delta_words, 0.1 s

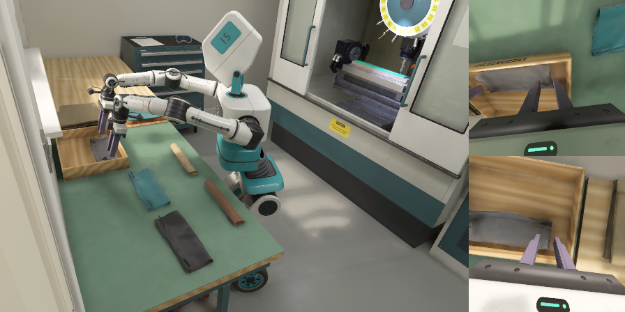R -615 768 1452, -25 96 -15, -50 0 86, 36. L -497 769 1251, -30 95 -1, 48 14 -87, 34. Base. Camera 837, 4 51 86, 100 -8 0

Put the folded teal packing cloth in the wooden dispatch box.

R right 3 up 12 away 1 tipaway 0 L right 3 up 13 tipaway 0 B500500500
